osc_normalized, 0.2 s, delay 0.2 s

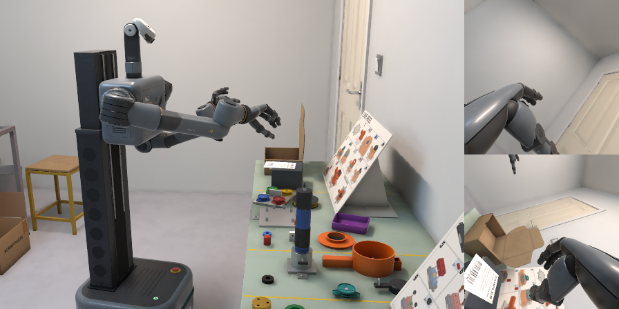R 625 -108 223, 68 31 -66, 9 86 50, 43, tips 17 17 124, 26 77 125, 6 77 125, -13 40 67. L 330 474 247, 72 69 3, 66 -68 -31, 96, tips 17 13 122, 29 -106 123, 6 -107 125, -18 -107 121. Base. Camera 867 -1695 582, -23 93 -27, 97 24 0

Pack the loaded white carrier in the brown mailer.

[0.157, -0.212, -0.137, -0.105, 0.098, -0.176, 0.09, 0.000, 0.000, 0.000, 0.000, 0.000, 0.000, 0.000, 0.000, 0.000, 0.000, 0.000, 0.000, 0.000, 0.000, 0.000, 0.000, 0.000, 0.000, -1.00, 0.000, 0.000, 0.000, 0.000, 0.000, 0.000, 0.000, 0.000, 0.000, 0.000, 0.000, 0.000, 0.000, 0.000, 0.000]
